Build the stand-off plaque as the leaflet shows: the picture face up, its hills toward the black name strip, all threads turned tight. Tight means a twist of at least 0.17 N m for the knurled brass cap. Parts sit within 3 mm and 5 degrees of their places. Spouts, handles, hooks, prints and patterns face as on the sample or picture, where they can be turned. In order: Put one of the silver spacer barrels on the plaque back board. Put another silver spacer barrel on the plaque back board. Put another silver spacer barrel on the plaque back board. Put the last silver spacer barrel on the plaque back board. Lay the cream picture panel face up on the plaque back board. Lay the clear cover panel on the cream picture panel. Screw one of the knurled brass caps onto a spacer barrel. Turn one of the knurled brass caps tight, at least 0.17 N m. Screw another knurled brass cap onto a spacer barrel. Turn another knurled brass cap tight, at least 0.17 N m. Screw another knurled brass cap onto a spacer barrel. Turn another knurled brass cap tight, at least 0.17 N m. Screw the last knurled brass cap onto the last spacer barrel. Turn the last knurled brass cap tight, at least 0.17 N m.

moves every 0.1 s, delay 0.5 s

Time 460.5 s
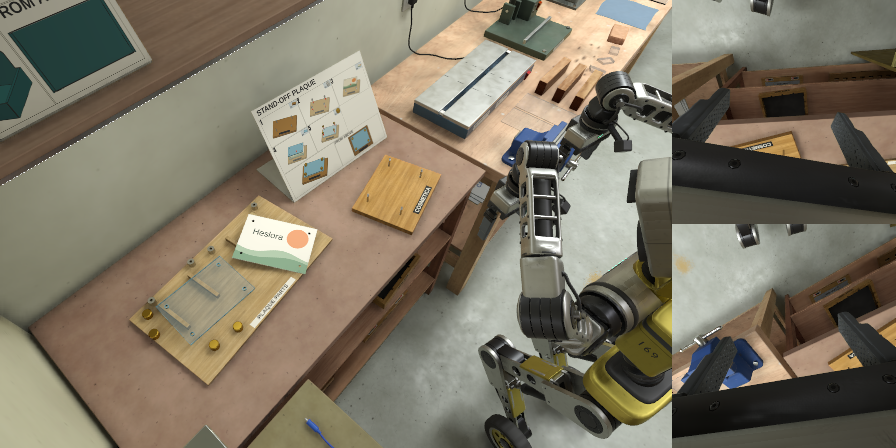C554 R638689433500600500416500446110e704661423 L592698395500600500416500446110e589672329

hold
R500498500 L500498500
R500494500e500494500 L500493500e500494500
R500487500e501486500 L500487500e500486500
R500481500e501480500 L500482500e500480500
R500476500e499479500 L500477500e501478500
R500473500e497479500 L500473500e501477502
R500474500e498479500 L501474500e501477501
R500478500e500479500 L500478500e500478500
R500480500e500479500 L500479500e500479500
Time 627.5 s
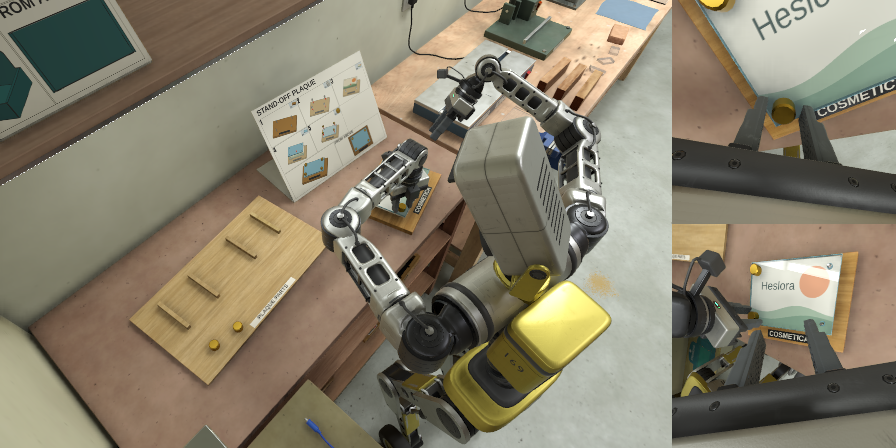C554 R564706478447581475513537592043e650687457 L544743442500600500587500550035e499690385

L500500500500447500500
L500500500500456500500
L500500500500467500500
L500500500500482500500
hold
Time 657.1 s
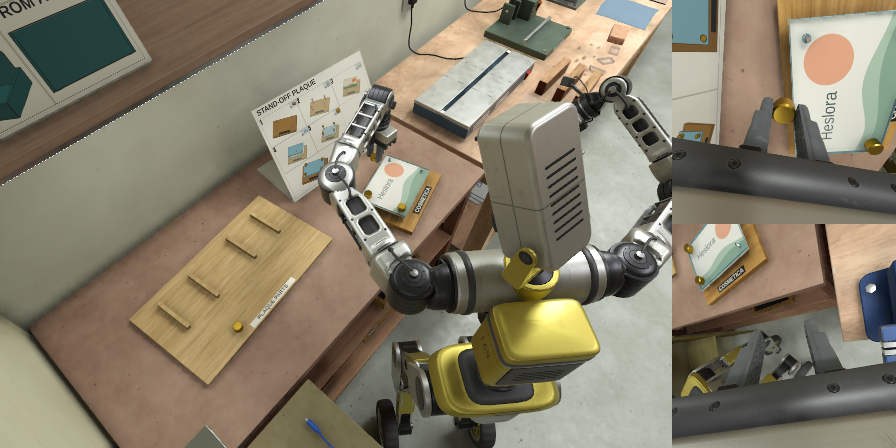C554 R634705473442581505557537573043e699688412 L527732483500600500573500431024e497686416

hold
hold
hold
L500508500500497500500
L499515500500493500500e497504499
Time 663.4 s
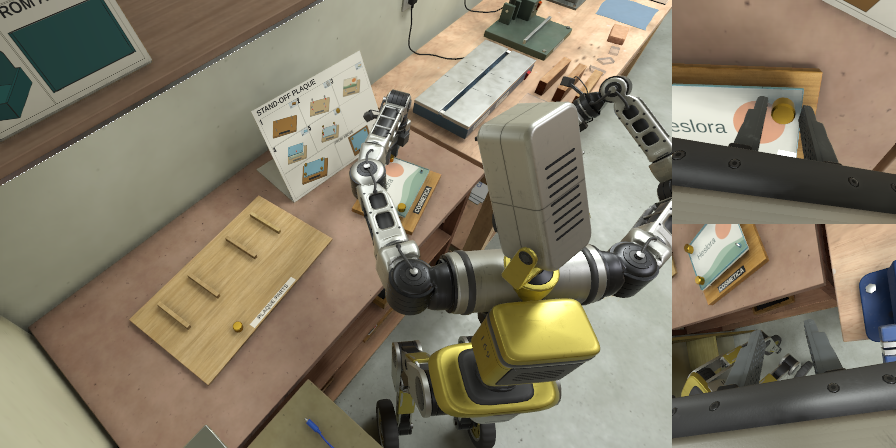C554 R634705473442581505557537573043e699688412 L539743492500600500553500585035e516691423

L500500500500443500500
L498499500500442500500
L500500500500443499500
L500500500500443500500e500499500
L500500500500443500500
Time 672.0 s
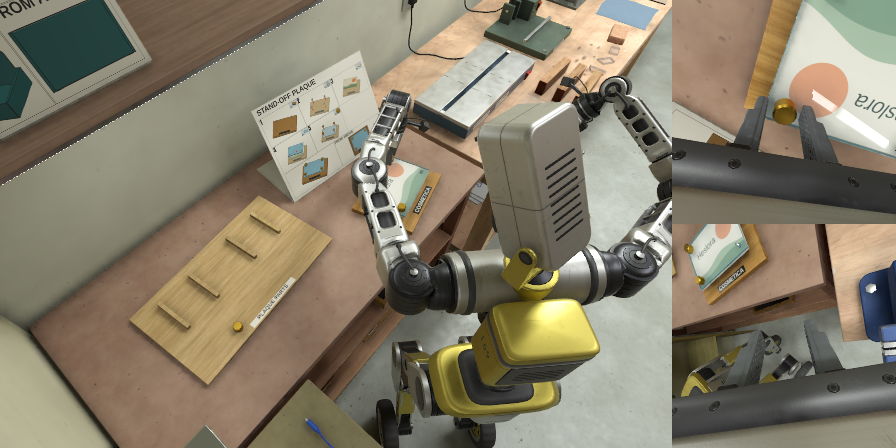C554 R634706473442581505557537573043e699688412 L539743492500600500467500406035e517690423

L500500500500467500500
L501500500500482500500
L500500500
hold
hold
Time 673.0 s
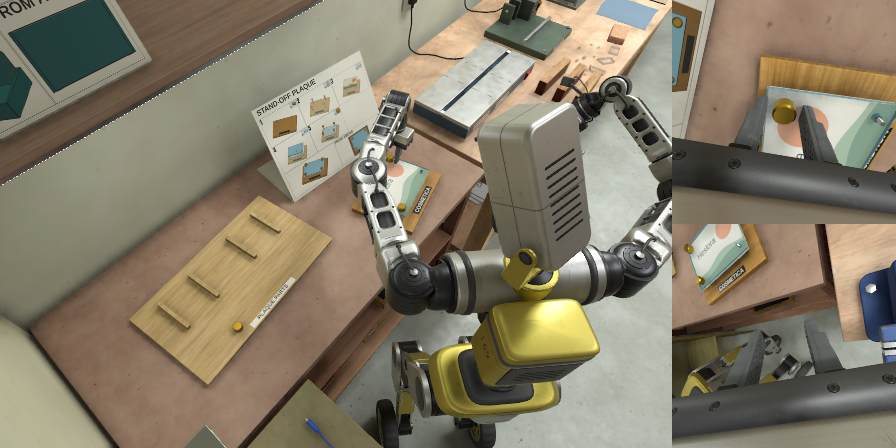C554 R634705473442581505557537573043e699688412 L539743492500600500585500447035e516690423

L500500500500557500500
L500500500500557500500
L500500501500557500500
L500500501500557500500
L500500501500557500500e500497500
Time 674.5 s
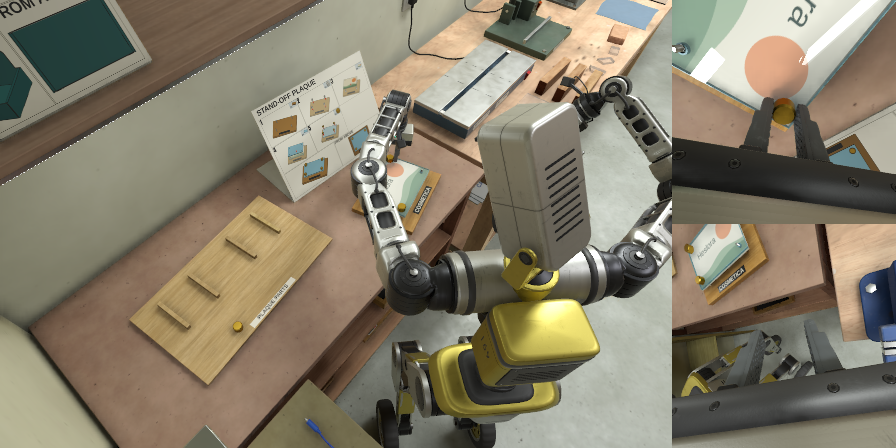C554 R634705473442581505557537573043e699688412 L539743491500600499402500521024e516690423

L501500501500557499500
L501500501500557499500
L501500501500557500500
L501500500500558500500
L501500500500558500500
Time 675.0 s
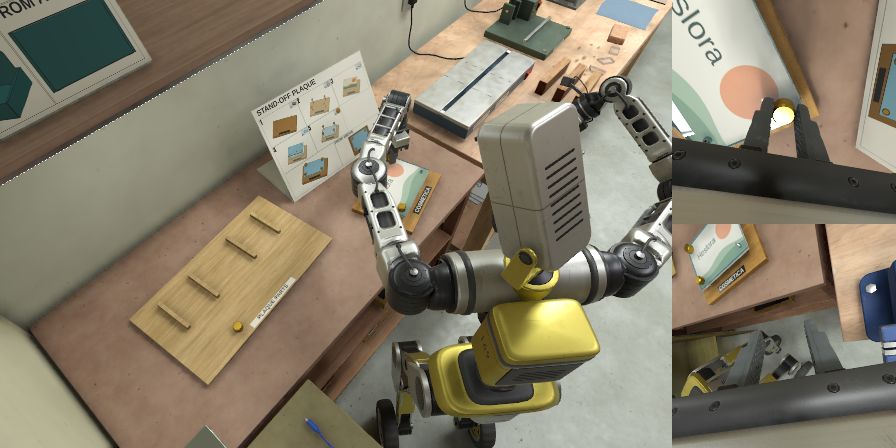C554 R634705473442581505557537573043e699688412 L538743491499600500469500595024e516690423

L501500500500557500500e499498500
L501500500500557500500
L501500500500555500500
L501500500500545500500
L501500500500533500500
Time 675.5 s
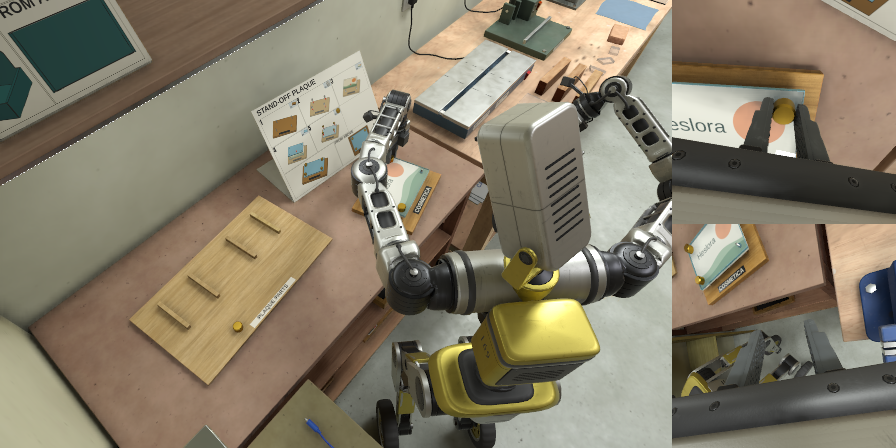C554 R634705473442581505557537573043e699688412 L538743492500600500568500574024e516690423

L501500500500518500500
hold
hold
L500500500500485500511
L500500500500469500500e500497501
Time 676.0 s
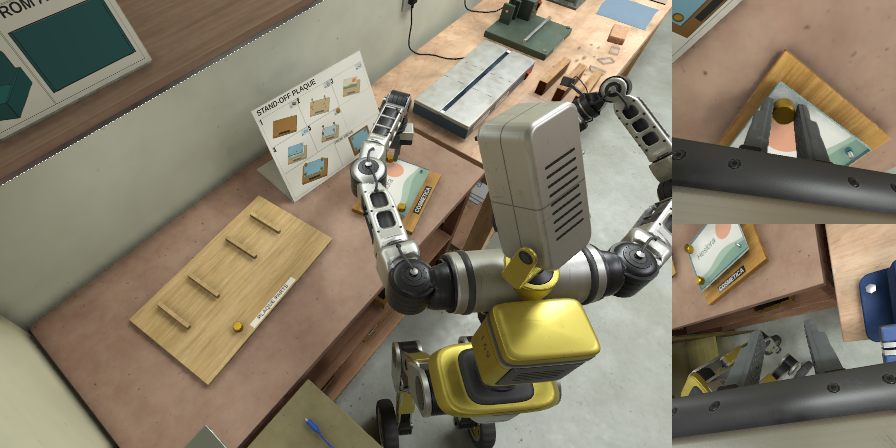C554 R634705473442581505557537573043e699688412 L539743492499600500600501496024e516690423

L500500500500456500500
L500500500500448500500
L500500500500444500500
L499500500500443500500
L499500500500443500500e499497500
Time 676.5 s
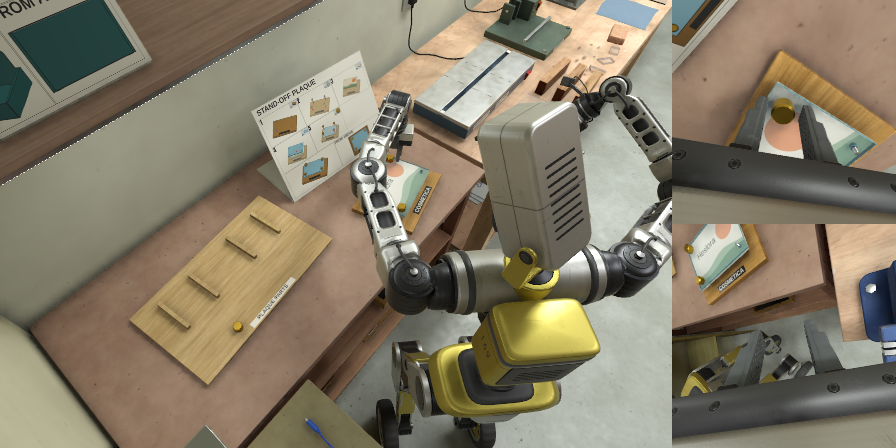C554 R634705473442581505557537573043e699688412 L539743492500600500600500494035e516690423

L499500500500443500500
L500500500500443500500
L501500500500443500500
L500500500500443500500
L500500500500443500500
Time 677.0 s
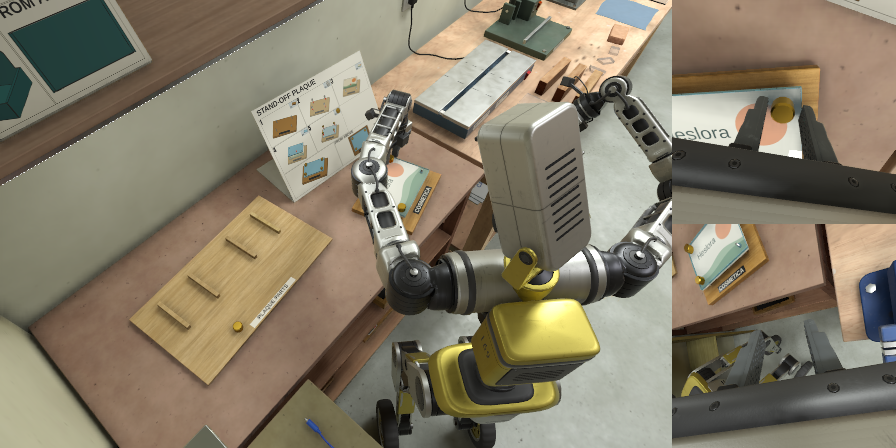C554 R634705473442581505557537573043e699688412 L539743492500600500561500579035e516690423

L499500500500443500500e499498500
L500500500500443500500
L500500500501443500500
L500500500500443500500
L500500500500443500500e500499500
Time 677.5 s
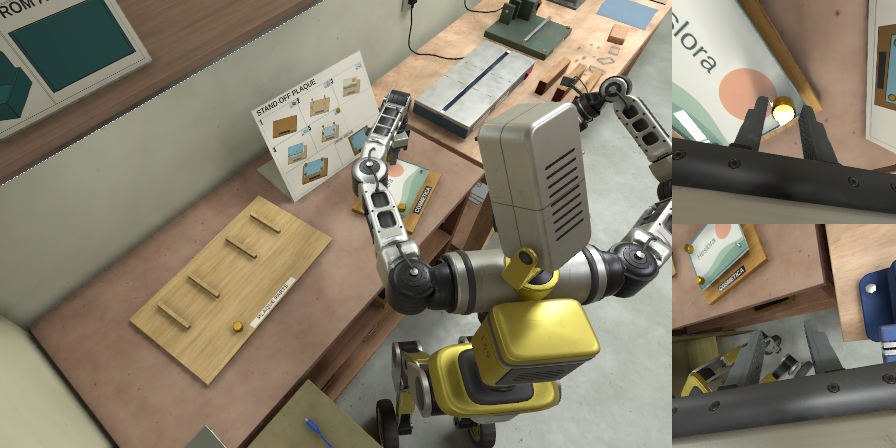C554 R634705473442581505557537573043e699688412 L539743492500600500462500593035e517690423

L501500500500443500500
L500500500500443500500
L500500500500443500500
L500500500500443500500e499499499
L500500500500443500500
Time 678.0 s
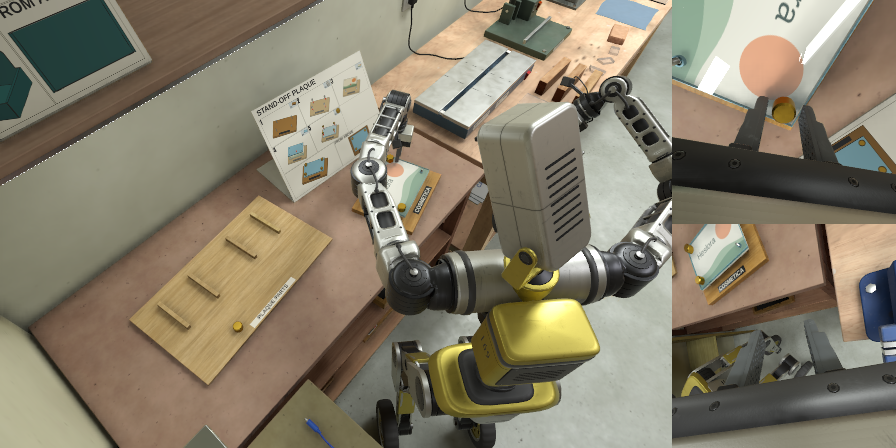C554 R634705473442581505557537573043e699688412 L539743492500600500401500514035e516690423

L499500500500443500500
L500500500500443500500
L500500500501443500500e497499500
L500500500501443500500
L499500500500443500500
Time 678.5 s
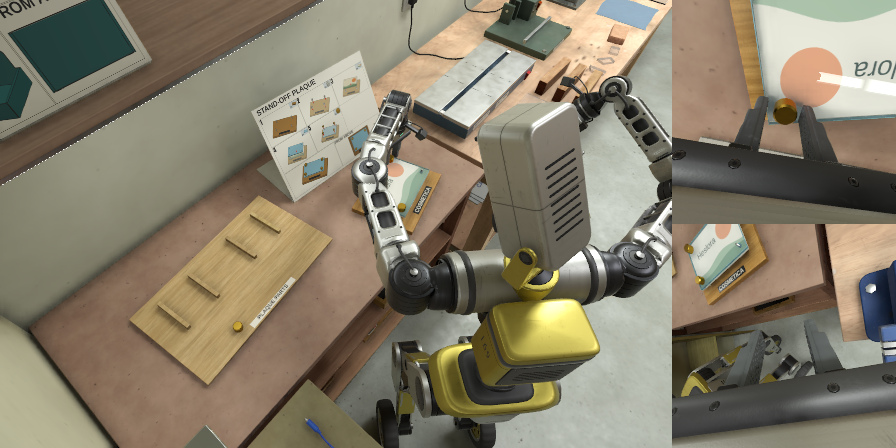C554 R634705473442581505557537573043e699688412 L539743492500600500439500421035e517690423

L500500500500445500500
L501500500500455500500
L501500499500467500500e499498500
L500500500500482500500
hold
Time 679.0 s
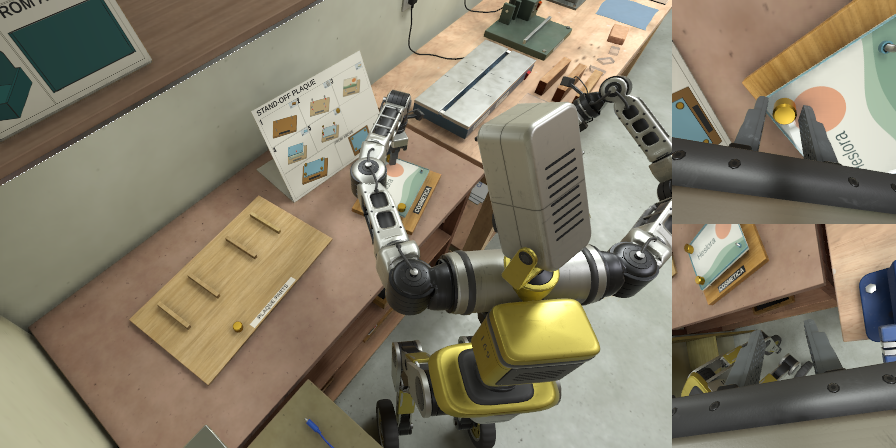C554 R634705473442581505557537573043e699688412 L539743492500600500538500407035e516690423

hold
L500500500500500500500
hold
L500500500500501500488
L500500500500504500500
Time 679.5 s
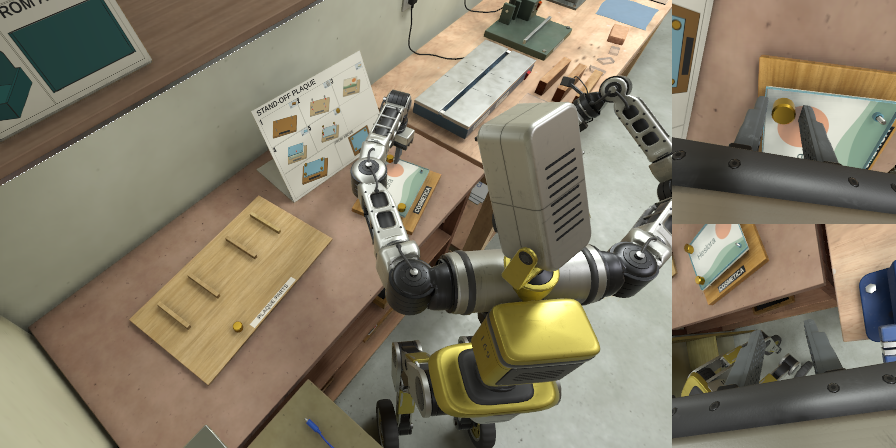C554 R634705473442581505557537573043e699688412 L539743492500600500584500446035e516690423

L500500500500510500500
L500500500500527500497
L500500500500545500500
L500500500500554500500
L500500500500556500500e499497500
L500500500500557500500
L500500500500557500500
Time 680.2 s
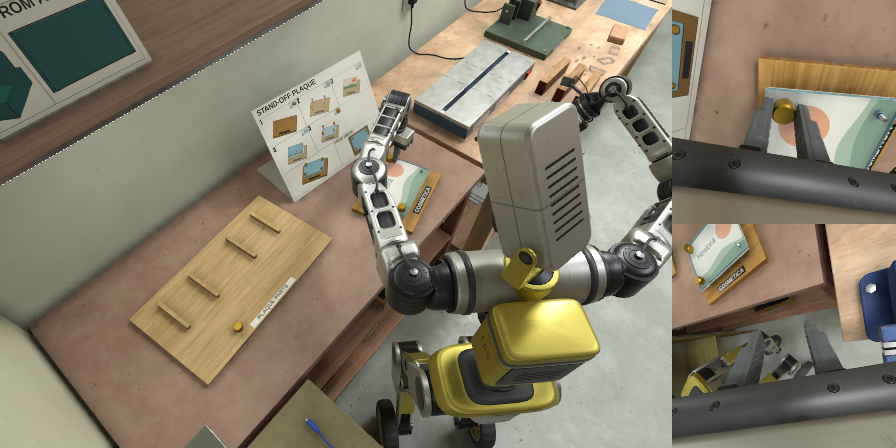C554 R634705473442581505557537573043e699688412 L539743492500600500580500441024e516690423

L500500500500556500500
L500500501500556500500
L500500501500557500500
L500500501500557500500e501496501
L500500501500556500500
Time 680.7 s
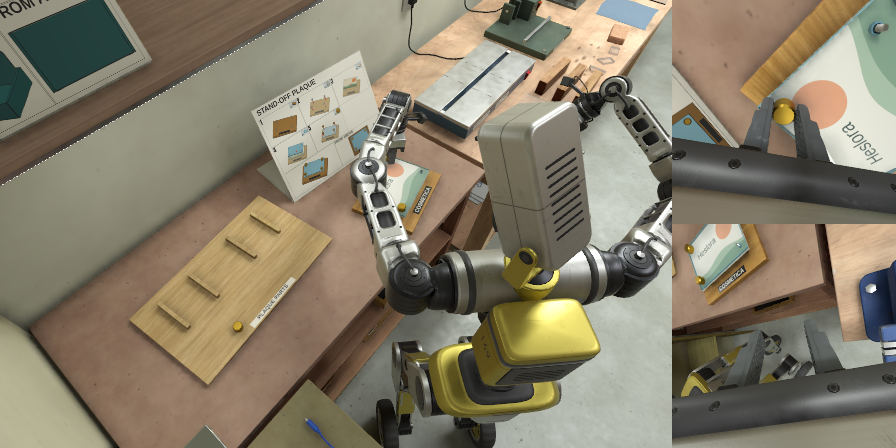C554 R634705473442581505557537573043e699688412 L539743491500600500500500400024e516690423

L500500501500556500500
L500500501500557500500
L500500501500557500500
L501500500500557500500
L501500500500557500500e500498500
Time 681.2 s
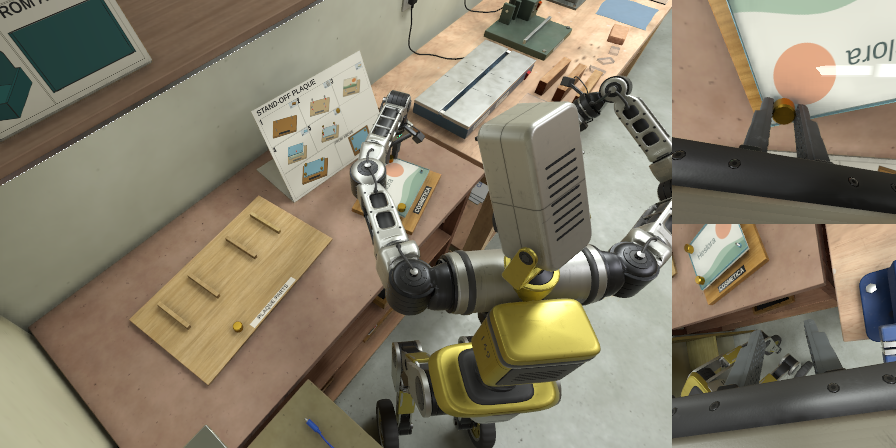C554 R634705473442581505557537573043e699688412 L539743491500600500414500449024e516690423

L500500500500557500500
L500500500500557500500
L500500500500557500500
L500501500500557500500
L500501500500557500500e499498500
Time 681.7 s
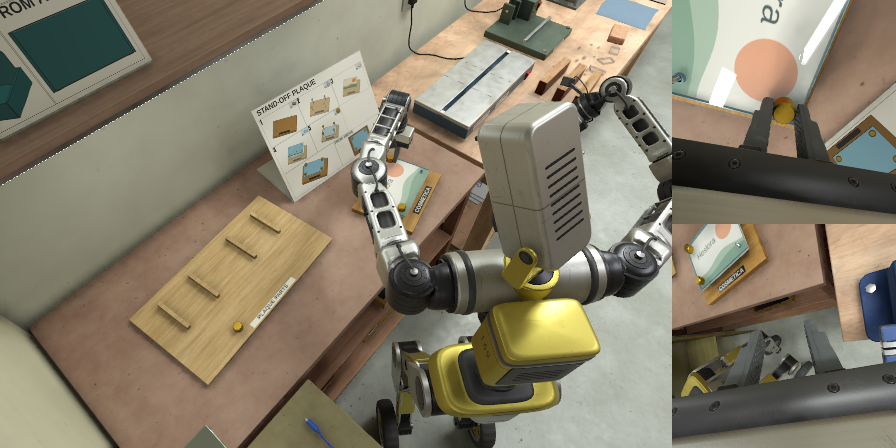C554 R634705473442581505557537573043e699688412 L539743492500600500412500548024e516690423

L500501500500557500500
L499500501500557500500
L500500501500557500500
L501500501500557500500
L501500500500555500500e499497500
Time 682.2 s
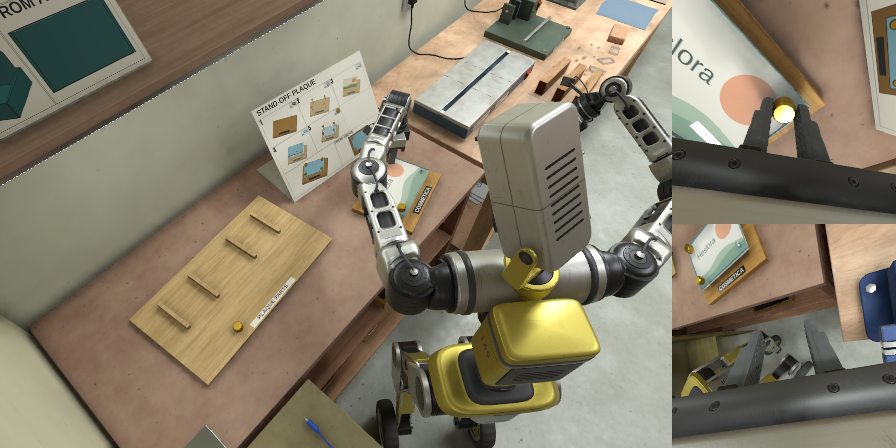C554 R634705473442581505557537573043e699688412 L539743491500600500497500600024e516690423

L501500500500548500500
L501500500500540500490
L501500500500532500500
L501500500500525500500
L501500500500517500500
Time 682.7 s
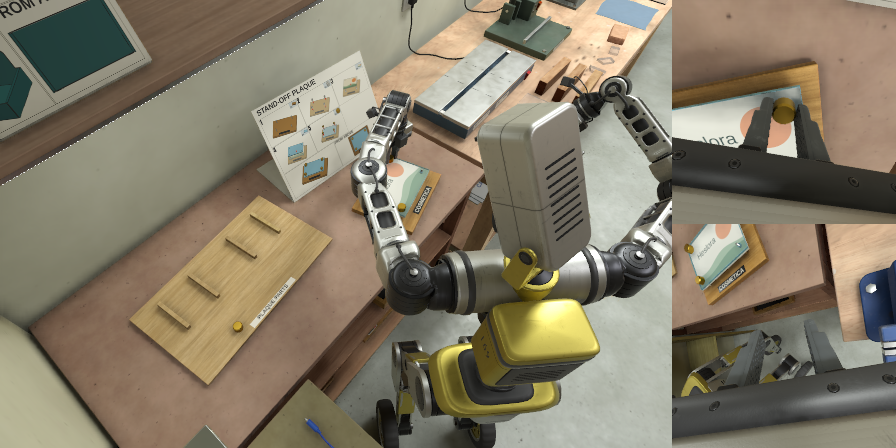C554 R634705473442581505557537573043e699688412 L539743491500600500584500554024e516690423

L501500500500511500500
hold
hold
L501500500500502500519
hold
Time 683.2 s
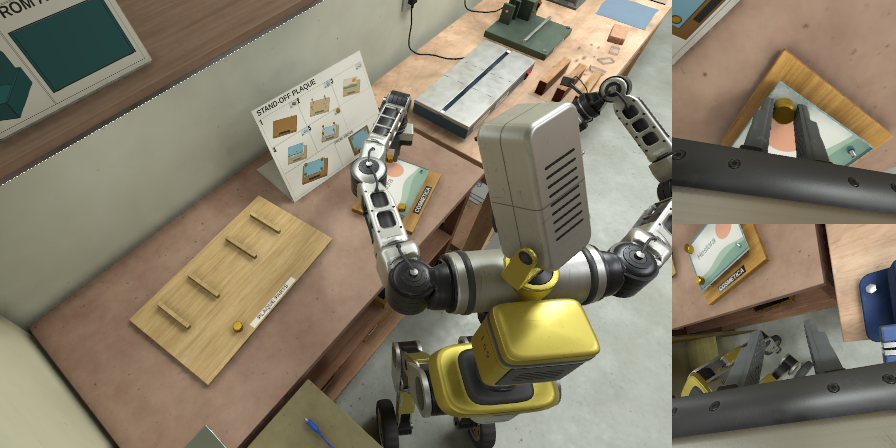C554 R634705473442581505557537573043e699688412 L539743491500600500600500493023e516690423

hold
hold
hold
hold
L499500500
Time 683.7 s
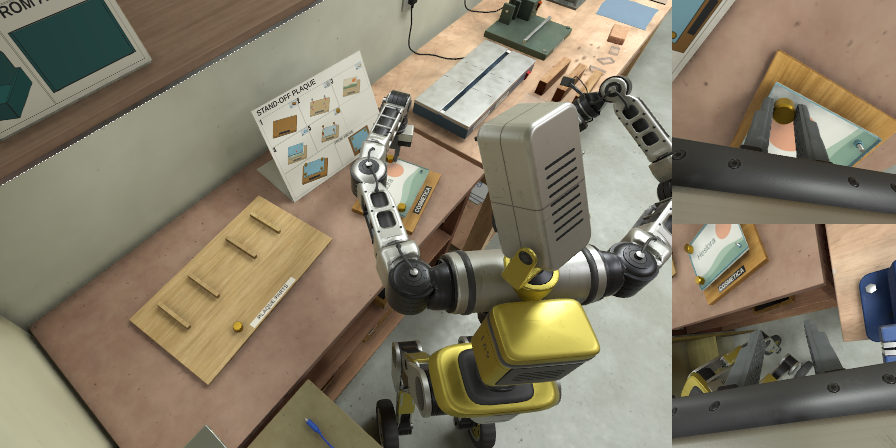C554 R634705473442581505557537573043e699688412 L539743492500600500598501481029e516690423

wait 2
L496486495500495500500
L491474488500490500500
L481475476500485499500e459487486
L472486464500481499500
L467494457500480500500
L466498455499480500500
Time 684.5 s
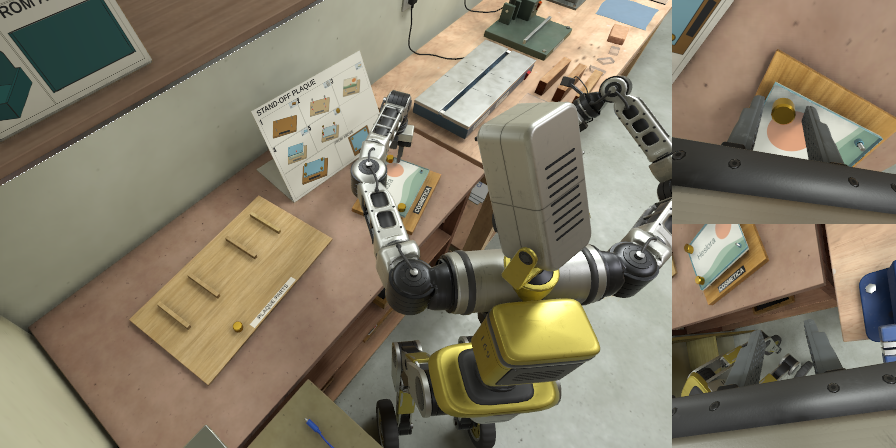C554 R634705473442581505557537573043e699688412 L539743491499600500598501480042e516690423

L466500454499480500500
L466501455499479500500
L466501455499479499500
L466501455499480499500e465499455
L466501455499480500500
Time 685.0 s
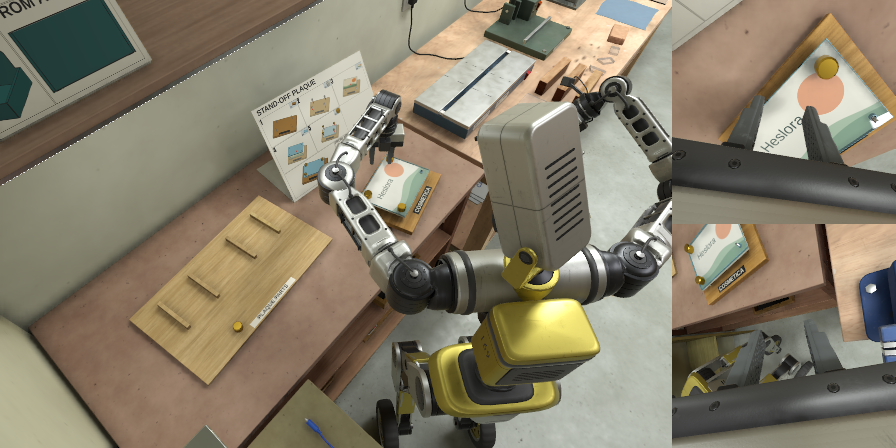C554 R634705473442581505557537573043e699688412 L528734477500600501600500508042e494686413

L467500455499480500500
L467500455499480500500
L466501455499480500500
L466501455499480500500
L466500456499480500500
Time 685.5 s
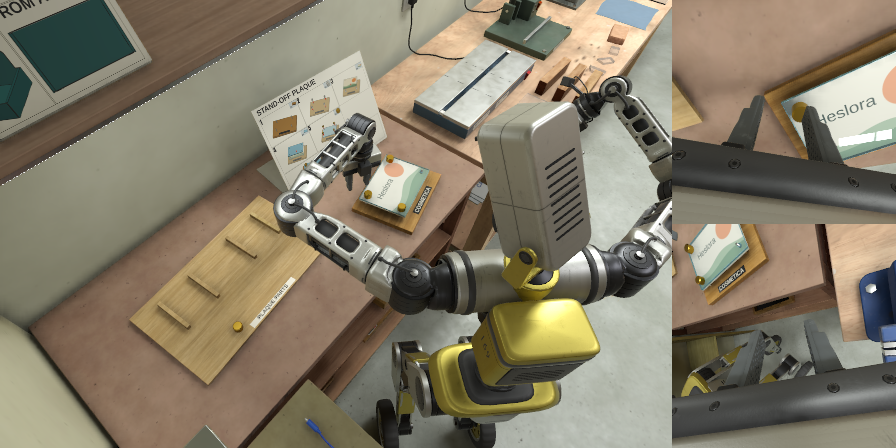C554 R634706473442581505557537573043e699688412 L510734453500600501590500543042e472687392

L466500456500480500500
L466500456500480500500
L467500456500480500500
L467500456499480500500
L467500456499480500500e510503450
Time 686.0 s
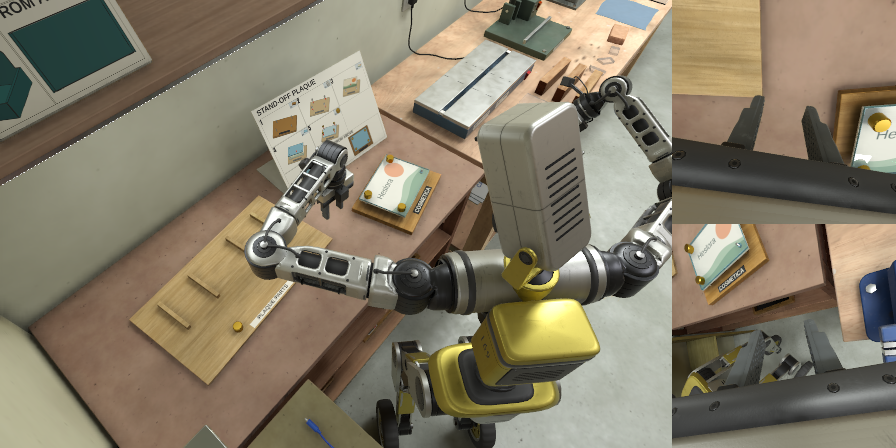C554 R634705473442581505557537573043e699688412 L492734429500600500568500573042e461688365

L466500456499480500500e513505452
L466500456500480500500e518505456
L466500456500480500500e519504459
L467500456499481500500e519503464
L467500456499481500500e519502469
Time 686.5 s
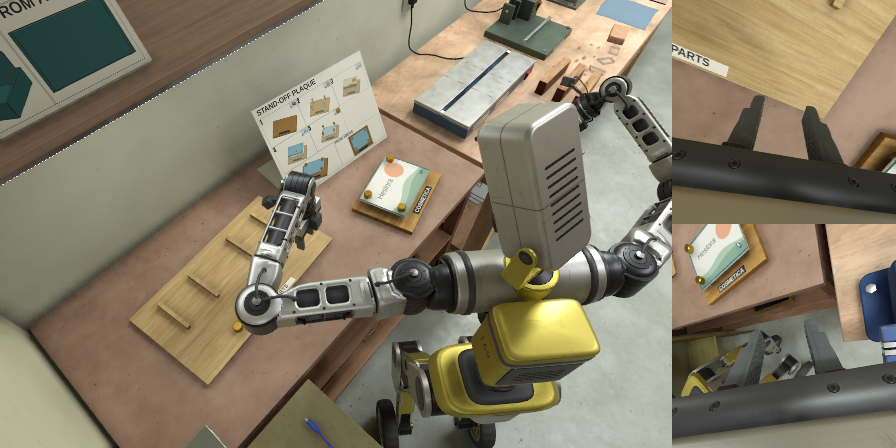C554 R634705473442581505557537573043e699688412 L474734405500600501536500593042e461689335

L466500456500480501500e519501473
L466501456500480501500e518500476
L467506457500480500500e516502481
L469512460500481500500
L478520471500484500500
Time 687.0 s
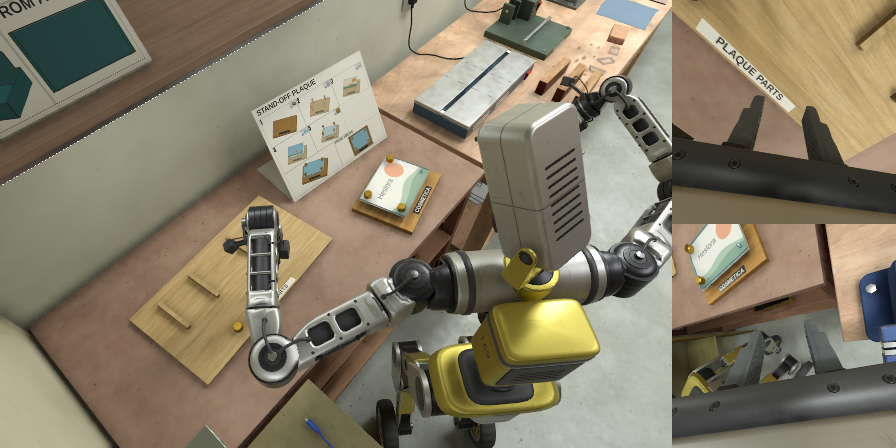C554 R634705473442581505557537573043e699688412 L458734384500600500503499600042e470691312

L488524483499489501500
L495516494499494501500
L499506499
hold
hold
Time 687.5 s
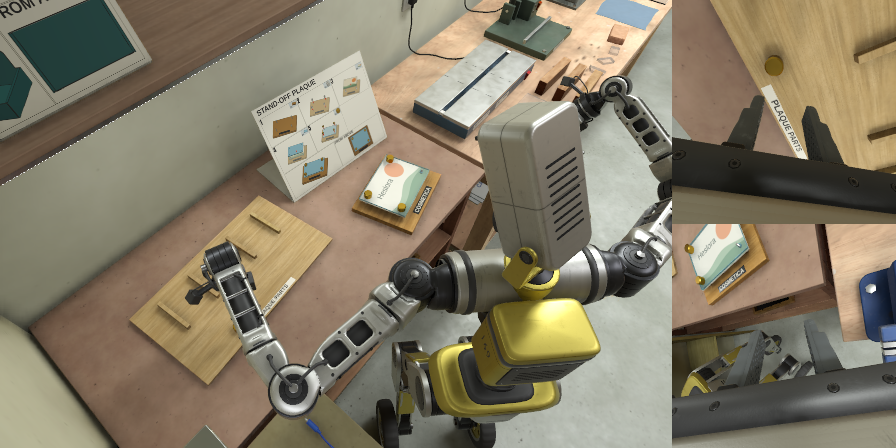C554 R634705473442581505557537573043e699688412 L439737359500600501464499593042e480692299

L500508500500500500491
L500516500
L499519500
L499517500e500508501
L500511500e500507501
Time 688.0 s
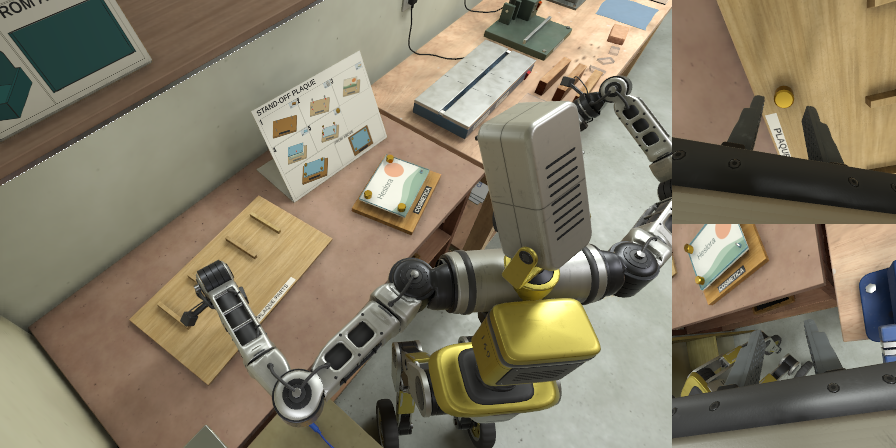C554 R634705473442581505557537573043e699688412 L436743354500600500454500589042e481693298

Le500501500
hold
L500499500500500500489
hold
L500500500
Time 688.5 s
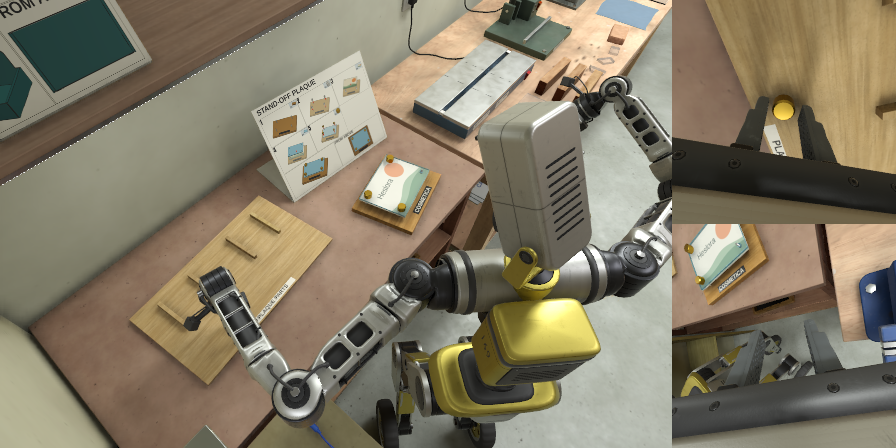C554 R634705473442581505557537573043e699688412 L436750354500600500454500589033e481694298

hold
hold
hold
L500484500
L501467501
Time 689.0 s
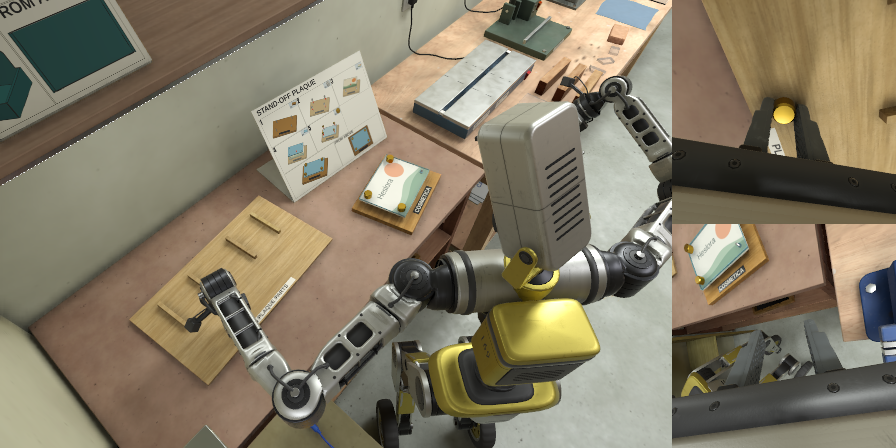C554 R634705473442581505557537573043e699688412 L436751354500600500454500589024e481695298

L507457507e498493501
L514457514500499500500e495487504
Re500500499 L525470525500493500500e494482506
L534485533500485500500
L539495537500477499500
L539498539500472499500
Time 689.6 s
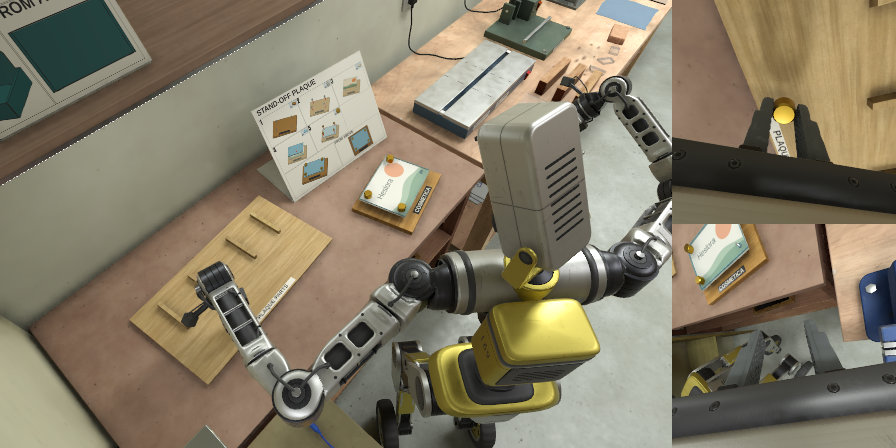C554 R634705473442581505557537573043e699688412 L436742354500600500454500589024e481693298

L539500539500469500500
L540501539500469500500
L540501538501469500500e481501530
L539500538501469499500e480503536
L539499538500468499500e480501543
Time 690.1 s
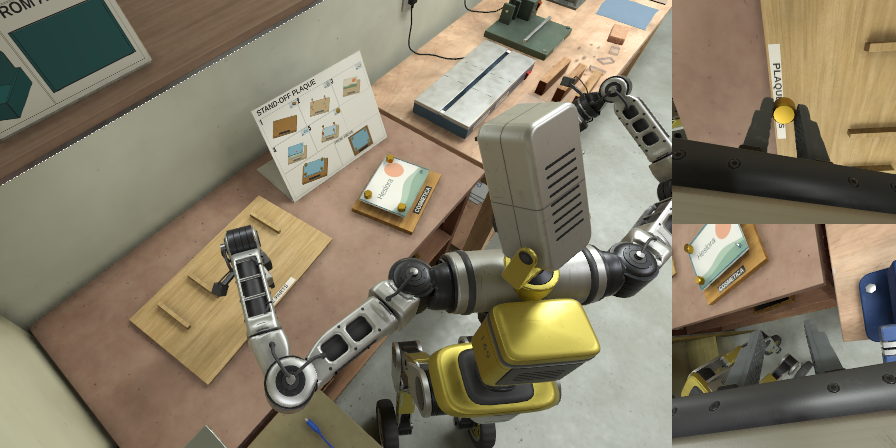C554 R634705473442581505557537573043e699688412 L450731368500600500437500578024e478687302

L539500539500468499500e481501548
L539501538500469500500
L539500538501469500500
L540500538501469500500
L539499539500469500500
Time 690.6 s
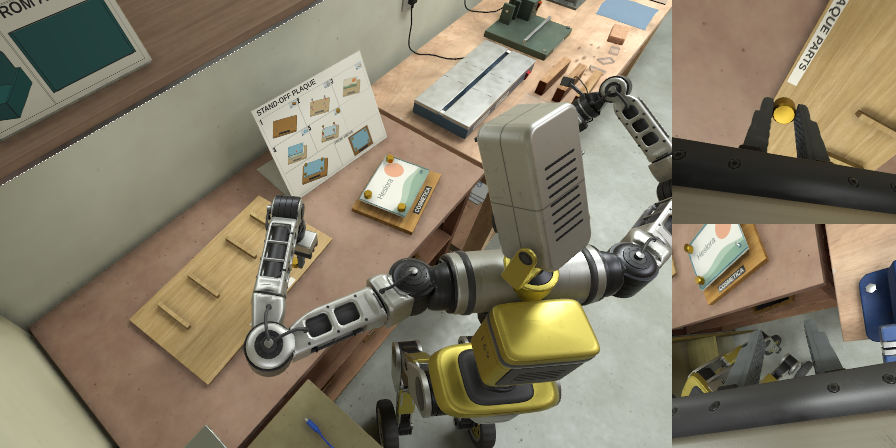C554 R634705473442581505557537573043e699688412 L473731391500600500404500527024e467686317

L539500539500469500500
L539500539501468500500
L539500538501468499500e513499557
L539500538501469499500e517495554
L539500538501469500500
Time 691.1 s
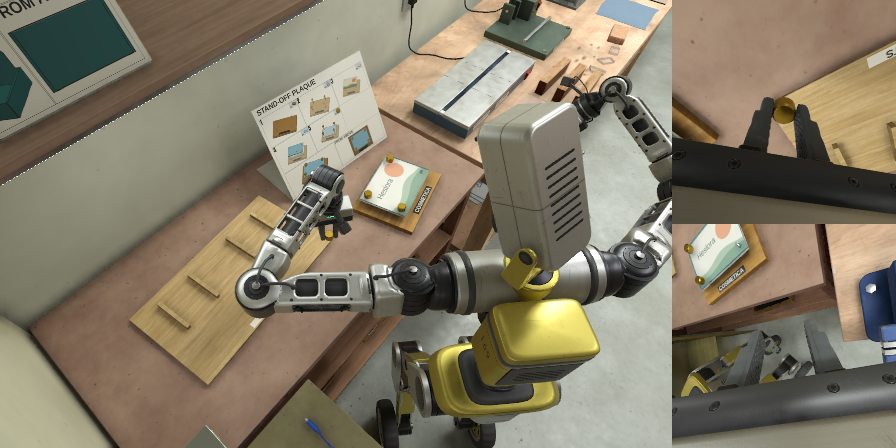C554 R634705473442581505557537573043e699688412 L494731411499600500404499471024e460688346

L539500538500469500500
L539499538500469500500
L539500538501469500500
L540500539501469500500
L540500539501470500500
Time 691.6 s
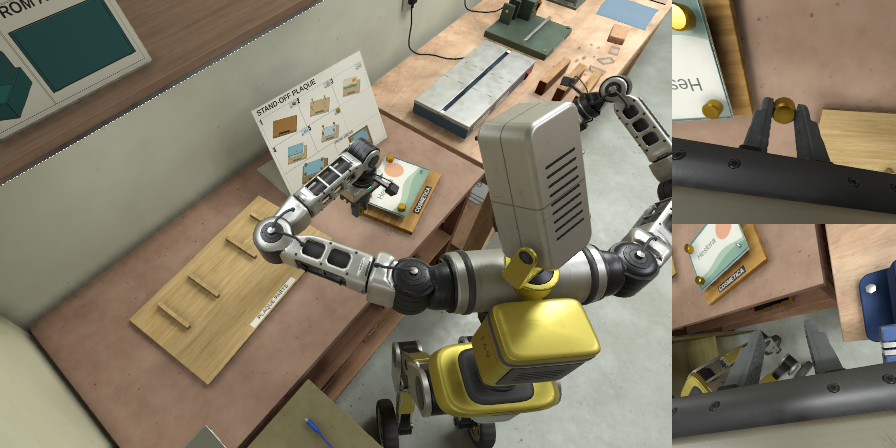C554 R634706473442581505557537573043e699688412 L515732432500600500435500424024e465689378

L539500538501470500500
L539500538501469499500
L539500539501469499500
Re499500500 L538500538501470500500e549493524
L534499535501475500500
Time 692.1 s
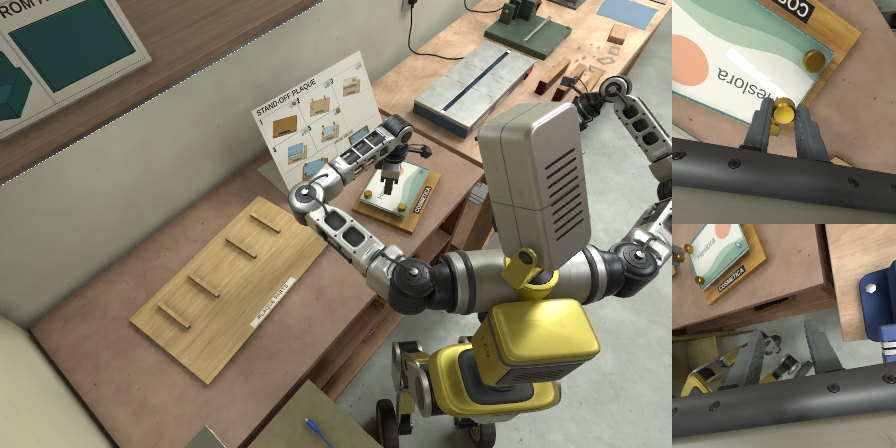C554 R634705473442581505557537573043e699688412 L536732453499600499486499401024e481689403

L529499530501482500500
L517500518501491500500
L505500506501497500500
hold
hold
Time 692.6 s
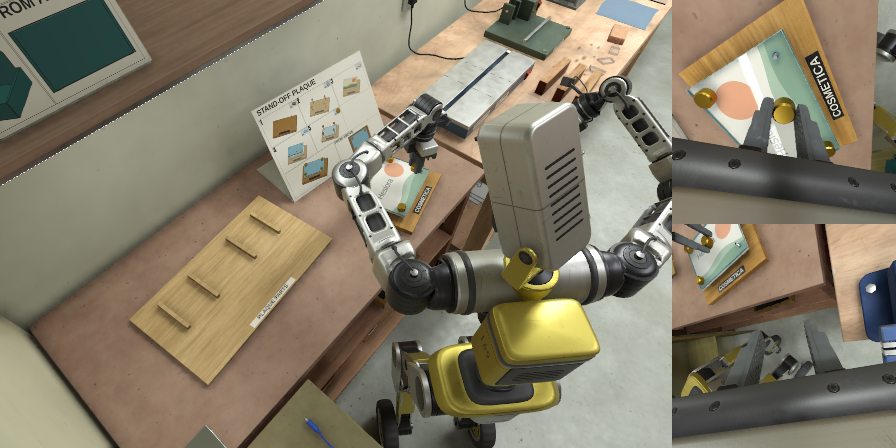C554 R634706474442581505557537573043e699688412 L556732473500600499540500408024e506688420

hold
hold
L500507501500497500500
L500514501500494500500
L500518500500493500500
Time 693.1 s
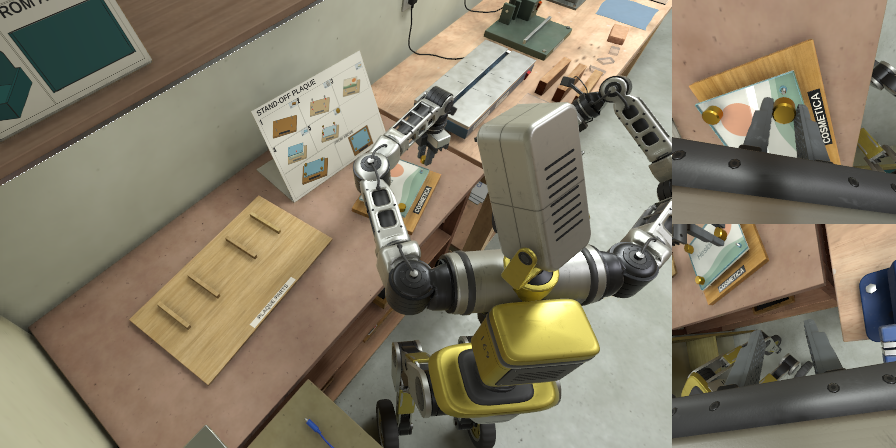C554 R634705473442581505557537573043e699688412 L562732479499600500551500414024e518687423

L500517500500493499500
L500513500
L500509500500498500500
L500507500
L501505500
L500503500
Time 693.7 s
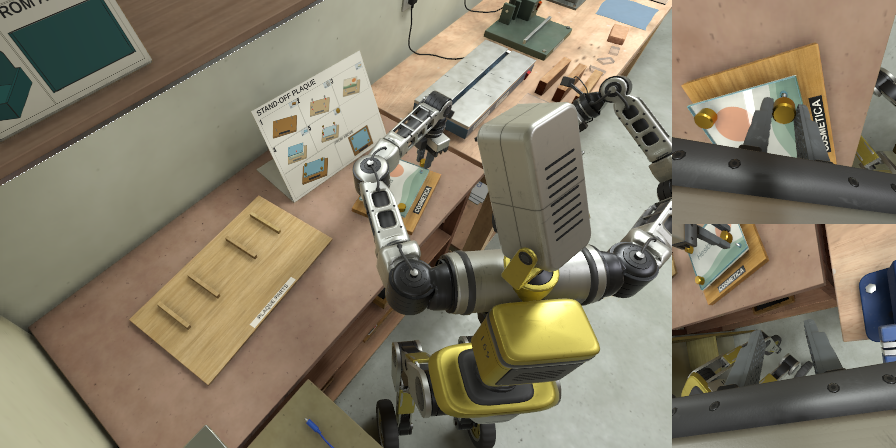C554 R634706473442581505557537573043e699688412 L563736479500600500557500418024e518689423

L500501500
hold
hold
L500501500
L500502500500503500500
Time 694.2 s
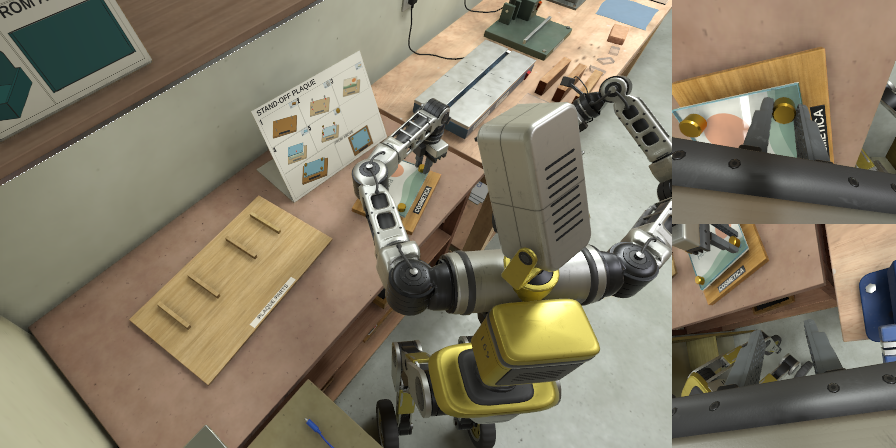C554 R634705473442581505557537573043e699688412 L563742479500600500560500420024e517692423

L500502500500516500500
L500501500500531500500e500498500
L500501500500544500500
L500501500500553500500
L500501500500556500500
L500501500500557500500e500497501
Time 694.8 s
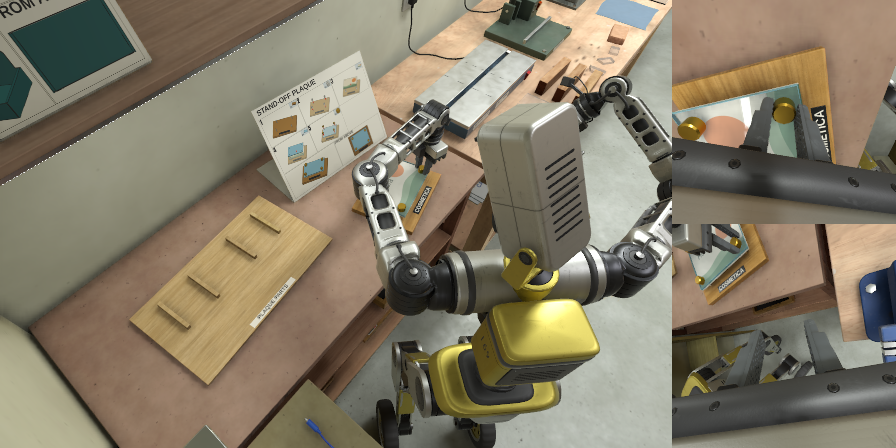C554 R634705473442581505557537573043e699688412 L563742479500600500557500418024e517692423

L500501500500557500500
L500501500500557500500
L500501500500557500500
L500501500500557500500e501498501
L500501500500557500500
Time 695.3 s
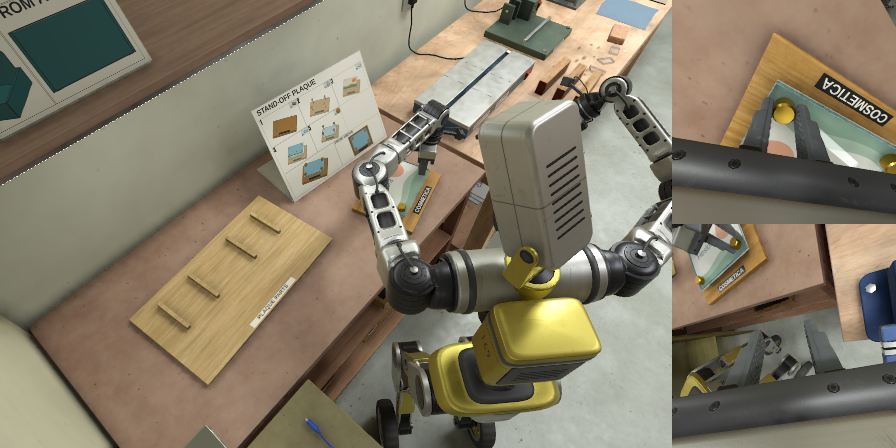C554 R634706473442581505557537573043e699687412 L563742479500600500473500404024e517692423

L500501500500557500500
L500500500500557500500
L500500500500557500500e500496501
L500500500500557500500
L500500500500557501500
